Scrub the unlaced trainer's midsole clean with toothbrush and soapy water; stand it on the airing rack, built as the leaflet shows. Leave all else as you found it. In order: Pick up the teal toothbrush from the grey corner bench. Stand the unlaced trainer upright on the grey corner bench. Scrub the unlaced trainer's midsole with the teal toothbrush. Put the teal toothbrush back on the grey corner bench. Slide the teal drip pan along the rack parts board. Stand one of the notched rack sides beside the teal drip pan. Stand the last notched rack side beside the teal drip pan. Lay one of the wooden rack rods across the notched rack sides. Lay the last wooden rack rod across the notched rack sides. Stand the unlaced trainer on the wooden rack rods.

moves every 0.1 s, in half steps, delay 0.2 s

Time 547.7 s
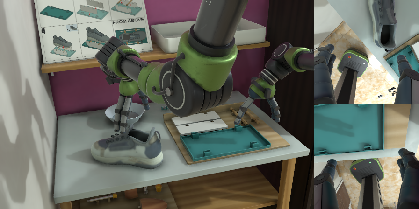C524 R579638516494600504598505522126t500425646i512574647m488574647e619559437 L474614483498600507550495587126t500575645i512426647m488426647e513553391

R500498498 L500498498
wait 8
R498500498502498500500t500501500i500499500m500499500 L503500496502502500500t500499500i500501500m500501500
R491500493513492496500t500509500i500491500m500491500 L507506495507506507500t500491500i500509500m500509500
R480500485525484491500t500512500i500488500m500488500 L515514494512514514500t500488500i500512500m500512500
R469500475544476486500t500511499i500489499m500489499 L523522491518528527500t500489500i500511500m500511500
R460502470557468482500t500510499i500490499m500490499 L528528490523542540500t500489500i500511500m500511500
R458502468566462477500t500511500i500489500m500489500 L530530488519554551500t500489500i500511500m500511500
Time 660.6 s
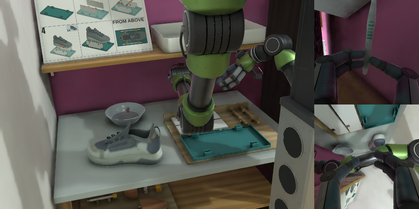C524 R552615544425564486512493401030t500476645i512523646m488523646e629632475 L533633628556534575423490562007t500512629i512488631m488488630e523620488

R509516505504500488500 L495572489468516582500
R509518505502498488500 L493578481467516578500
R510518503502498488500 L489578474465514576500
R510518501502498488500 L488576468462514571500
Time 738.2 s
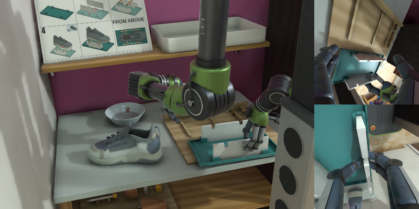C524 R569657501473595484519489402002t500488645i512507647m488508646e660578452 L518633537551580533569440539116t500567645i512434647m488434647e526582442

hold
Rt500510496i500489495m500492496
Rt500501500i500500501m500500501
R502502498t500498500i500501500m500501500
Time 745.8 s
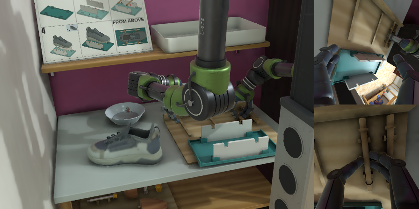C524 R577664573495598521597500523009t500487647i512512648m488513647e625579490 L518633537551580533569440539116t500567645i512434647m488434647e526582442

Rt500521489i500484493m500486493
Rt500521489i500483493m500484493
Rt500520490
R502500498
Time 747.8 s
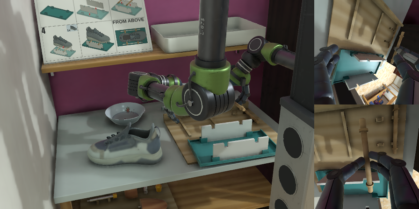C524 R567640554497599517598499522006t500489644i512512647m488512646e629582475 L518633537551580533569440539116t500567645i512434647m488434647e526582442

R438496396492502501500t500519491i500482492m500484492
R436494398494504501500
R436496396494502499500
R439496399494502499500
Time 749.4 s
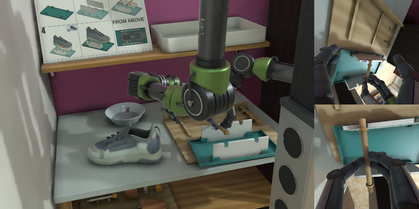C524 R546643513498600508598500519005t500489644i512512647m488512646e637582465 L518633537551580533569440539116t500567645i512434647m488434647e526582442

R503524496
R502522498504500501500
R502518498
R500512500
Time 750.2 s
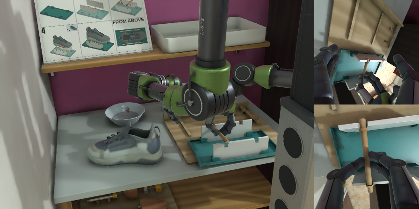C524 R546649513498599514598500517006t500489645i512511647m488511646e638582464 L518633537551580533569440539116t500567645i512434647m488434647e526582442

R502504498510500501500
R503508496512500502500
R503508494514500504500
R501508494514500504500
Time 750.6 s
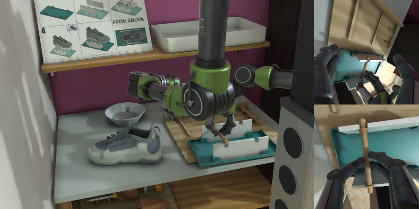C524 R546649514497598518599500517005t500489645i512511646m488511646e638582464 L518633537551580533569440539116t500567645i512434647m488434647e526582442

R501508496512500504500
R501506496508500501500
hold
R502500498502500500500
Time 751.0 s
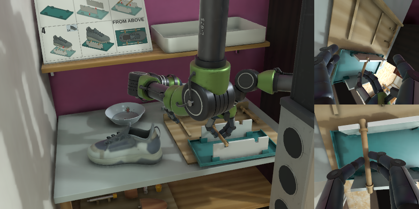C524 R546651513495597525599500517005t500489645i512511646m488511646e641582463 L518633537551580533569440539116t500567645i512434647m488434647e526582442

hold
hold
Rt500510496i500491496m500492496
Rt500501500i500499500m500499500
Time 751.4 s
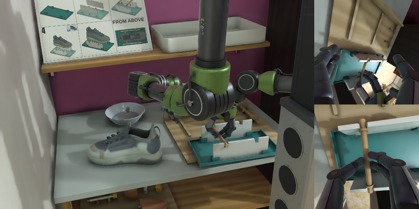C524 R546651513495596526599500517005t500489645i512511646m488511646e641582463 L518633537551580533569440539116t500567645i512434647m488434647e526582442

Rt500499500i500501500m500501500
Rt500497500i500503500m500502500
Rt500497500i500504500m500503500
Rt500492500i500508500m500508500
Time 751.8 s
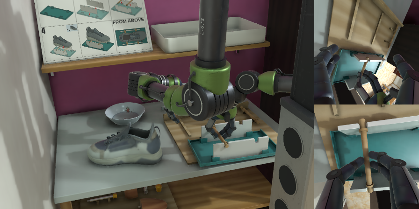C524 R546651513495596526599500517009t500487645i512513647m488513646e641582463 L518633537551580533569440539116t500567645i512434647m488434647e526582442

Rm500506500
hold
Rm500502500
hold
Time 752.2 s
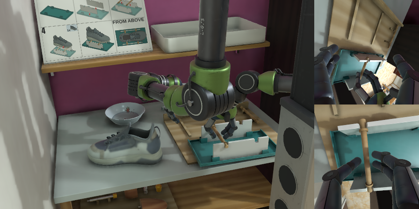C524 R546651513495596526599500517022t500480645i512519647m488519646e641582463 L518633537551580533569440539116t500567645i512434647m488434647e526582442

hold
R500498498
R500494498
R500488498
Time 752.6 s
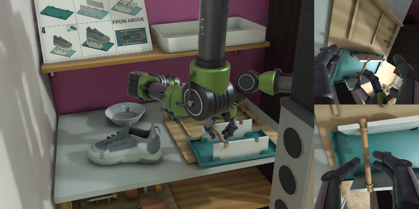C524 R546651513495596526599500517025t500478645i512521647m488521646e641582463 L518633537551580533569440539116t500567645i512434647m488434647e526582442

R502478500
R504466503
R509456509
R517450523498500498500
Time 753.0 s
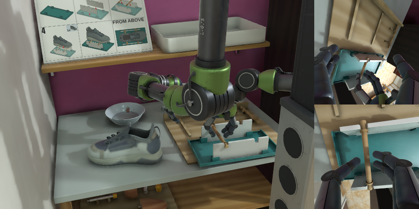C524 R546649513495596526598500517026t500478645i512521647m488521646e642582463 L518633537551580533569440539116t500567645i512434647m488434647e526582442

R530450545499500494500
R547456571497500492500
R562470593499502492500
R572484605499502492500
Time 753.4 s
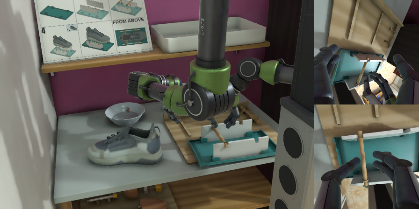C524 R549641518497597526598499517026t500478645i512521647m488521646e642582462 L518633537551580533569440539116t500567645i512434647m488434647e526582442

R576502610499502490500
R573518611498502488500
R571530611498500486500
R572536609498498486500
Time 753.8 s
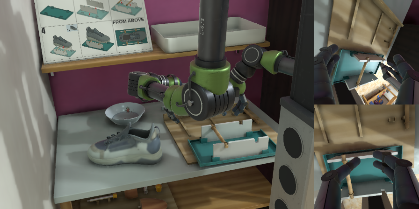C524 R559639533501597524598495517026t500478645i512521647m488521646e638582463 L518633537551580533569440539116t500567645i512434647m488434647e526582442

R574540607498496488500
R576542606500494488500
R578544604501492490500
R581544602503492492500
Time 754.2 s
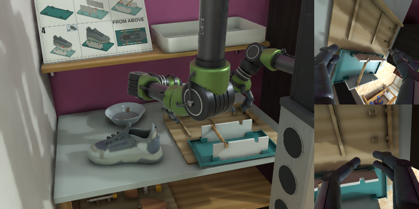C524 R572645554509597522598487518026t500478645i512521647m488521646e631582471 L518633537551580533569440539116t500567645i512434647m488434647e526582442

R574540593503492494500
R562534577
R545522555
R526512530
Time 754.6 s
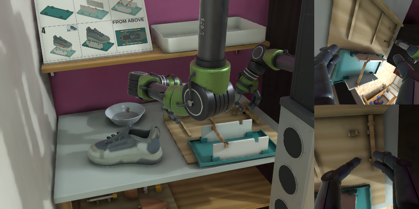C524 R585653571511596524596483522026t500478645i512521647m488521646e628581482 L518633537551580533569440539116t500567645i512434647m488434647e526582442

R510502512500500500500
R504500501
hold
hold
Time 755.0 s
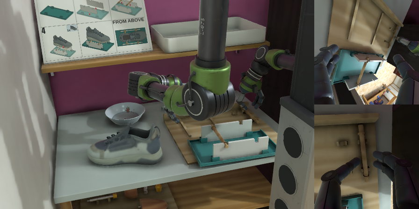C524 R589655577512596524596483523026t500478645i512521647m488521646e627580487 L518633537551580533569440539116t500567645i512434647m488434647e526582442

R500508498
R500516498
R499528496
R501532496502498500500
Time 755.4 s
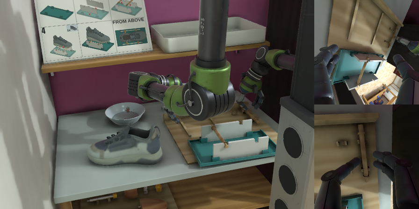C524 R589656577512596524596483523026t500478645i512521647m488521646e627580488 L518633537551580533569440539116t500567645i512434647m488434647e526582442

R501532496
R501528496
R500522498
R500516498
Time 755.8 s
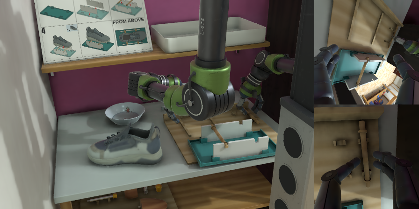C524 R589661576511596524596483524026t500478645i512521647m488521646e627579489 L518633537551580533569440539116t500567645i512434647m488434647e526582442

hold
R502504498
hold
hold
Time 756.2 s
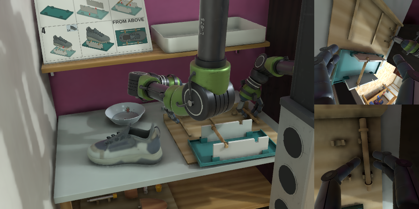C524 R589664576511596524596483524025t500478645i512521647m488521646e626579489 L518633537551580533569440539116t500567645i512434647m488434647e526582442

Rt500504500i500495500m500496500
Rt500505500i500494500
Ri500494500m500496500
Rt500505500i500494499m500496500
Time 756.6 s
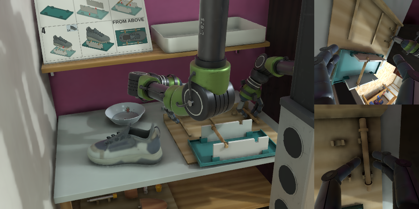C524 R589664576511596524596483524022t500480645i512519647m488519646e626579490 L518633537551580533569440539116t500567645i512434647m488434647e526582442

Rt500504500i500494499m500496500
R500498498t500505500i500495500m500496500
Rt500505500i500498500m500496500
Rt500499500i500501500m500496500
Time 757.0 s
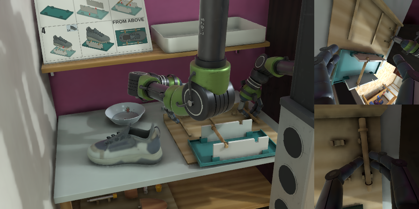C524 R589664576511596524596483524011t500485645i512512646m488514646e626579490 L518633537551580533569440539116t500567645i512434647m488434647e526582442

Rm500495500
Rt500506498i500495498m500497499
Rt500516494i500489496m500493497
Rt500522490i500484494m500488494
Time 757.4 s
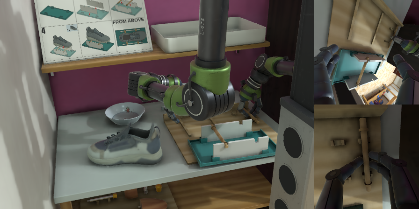C524 R589664576511596525596483524010t500485646i512513647m488511647e626579489 L518633537551580533569440539116t500567645i512434647m488434647e526582442

Rt500521489i500483492m500485492
Ri500482492m500484492
Rt500519490
hold
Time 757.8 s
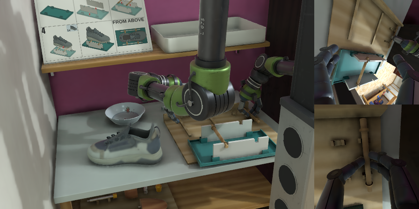C524 R589664576511596525596483524006t500489645i512512646m488512646e626579489 L518633537551580533569440539116t500567645i512434647m488434647e526582442

hold
R500494498 L482488496497500504500
R500484498 L461476490495502505500
R501460496 L432460484493502509500
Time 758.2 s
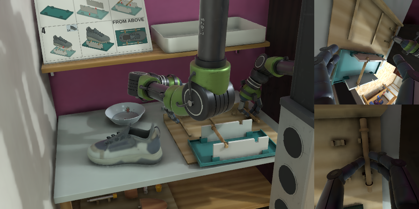C524 R589664576511596525596483524006t500489645i512512646m488511646e626579489 L518633537551580533569440539116t500567645i512434647m488434647e526582442

R501434492 L412450480490502511500
R502408488 L399444474488498512500
R501396482 L393442471484492510500
R492406456496502499500 L392446467483486508500
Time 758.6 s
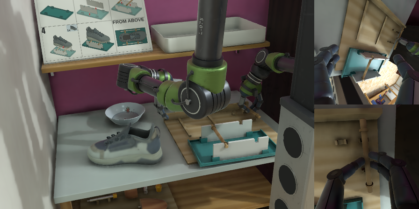C524 R589657576511596525596483524006t500489645i512512646m488512646e627580487 L507627535547583529573445541116t500567645i512434647m488434647e523582445

R481426431 L390452464481480505500
R471454405492504497500 L390460462477476503500
R465476392492504497500 L389470458474474498500
R462488386492504499500 L390490452469474492500
